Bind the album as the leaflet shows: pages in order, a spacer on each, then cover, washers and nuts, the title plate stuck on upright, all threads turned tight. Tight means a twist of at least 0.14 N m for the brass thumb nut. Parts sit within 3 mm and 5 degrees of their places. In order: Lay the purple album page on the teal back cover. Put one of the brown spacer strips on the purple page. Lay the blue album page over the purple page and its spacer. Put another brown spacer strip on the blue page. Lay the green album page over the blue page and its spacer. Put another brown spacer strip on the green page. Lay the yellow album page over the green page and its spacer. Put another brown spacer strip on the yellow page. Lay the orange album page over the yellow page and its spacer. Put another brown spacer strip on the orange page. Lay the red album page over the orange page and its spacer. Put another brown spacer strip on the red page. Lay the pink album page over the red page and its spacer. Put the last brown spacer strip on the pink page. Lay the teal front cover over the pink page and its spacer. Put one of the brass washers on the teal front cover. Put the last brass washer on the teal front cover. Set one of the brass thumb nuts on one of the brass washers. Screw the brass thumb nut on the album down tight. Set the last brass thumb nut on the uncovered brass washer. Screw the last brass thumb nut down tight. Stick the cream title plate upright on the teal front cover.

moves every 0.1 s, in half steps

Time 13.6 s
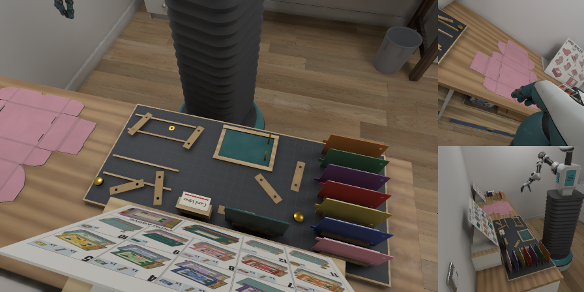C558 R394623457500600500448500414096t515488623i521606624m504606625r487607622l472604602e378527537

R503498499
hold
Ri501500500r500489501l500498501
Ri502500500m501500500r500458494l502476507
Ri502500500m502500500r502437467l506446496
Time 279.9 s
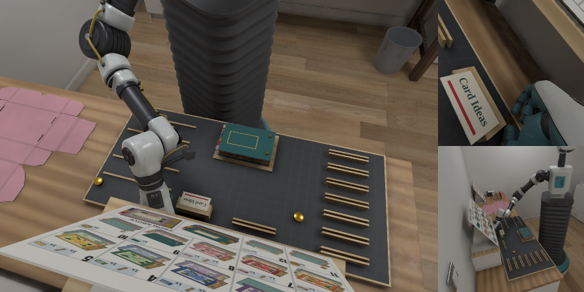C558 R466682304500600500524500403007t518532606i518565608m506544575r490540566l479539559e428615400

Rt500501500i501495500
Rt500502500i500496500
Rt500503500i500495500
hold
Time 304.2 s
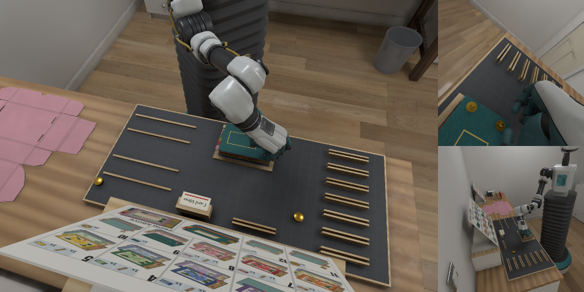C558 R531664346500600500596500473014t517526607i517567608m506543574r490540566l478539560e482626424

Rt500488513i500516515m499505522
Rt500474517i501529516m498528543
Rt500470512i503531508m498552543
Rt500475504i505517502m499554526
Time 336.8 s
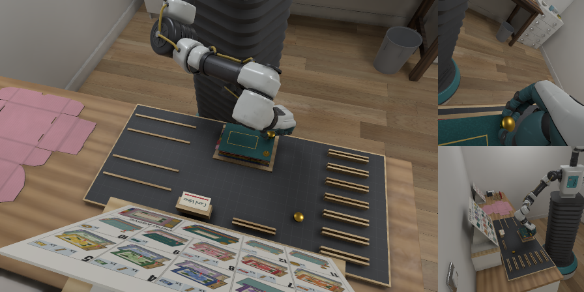C558 R535666361501600500578500563016t516530624i524561625m506561625r490541563l479539557e470618406

R503494503500510500500r500500497l501501498
R501496503499548502500l500500498
R502496501499588502500i499491497r500500497l500500498
R502496501498604499500
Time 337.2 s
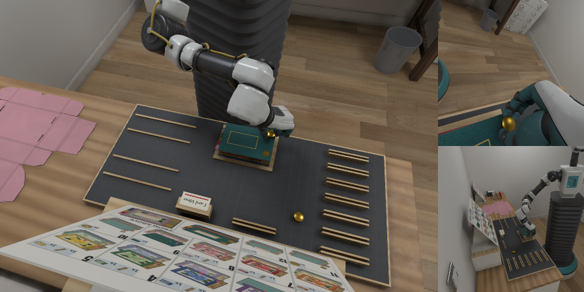C558 R535666361499600500592501539016t516530625i524561625m507561625r490540560l479540554e462616408

R502496501498602499500
R502496501499596497500r500501498l500501498
R504496501501596498500
R504496500500596500500
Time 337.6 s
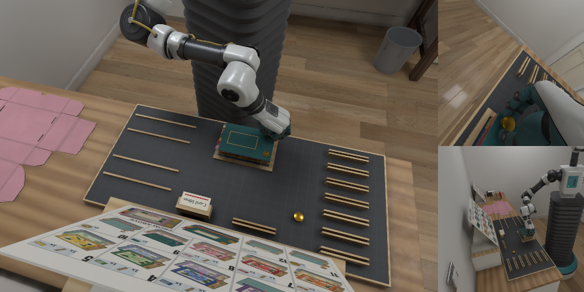C558 R535666361500600500596500474016t516530624i524560625m507562626r490541557l479541552e450615417

R503496499500600500500r499501499l500501499
R503496499497604501500
R501498498497612501500
R501500498499620502500
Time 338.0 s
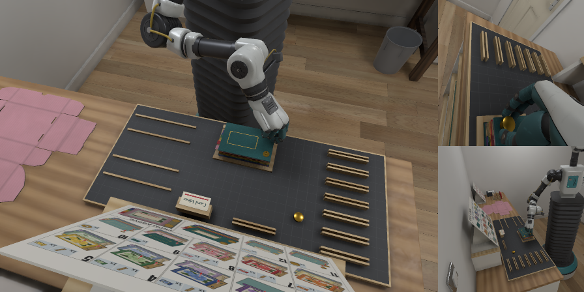C558 R535665361501600500558499419016t515530625i524560625m507562626r490542557l478542551e461631432

R501500498501624503500
R500500500501628503500
R500500500501626503500
R498500499501626503500
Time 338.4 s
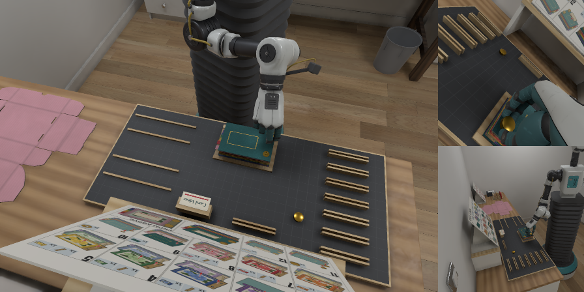C558 R535666360501600500479500402016t516530625i524560625m507561625r490542556l478542551e490641443

R497498501501602503500t501510498i499496499m499495498
R499496502500560504500t500501500i500501500m500501500
R499498502501496503500t500498500i500503500m500503500
R499498502501434503500t501497499i500505500m501505500
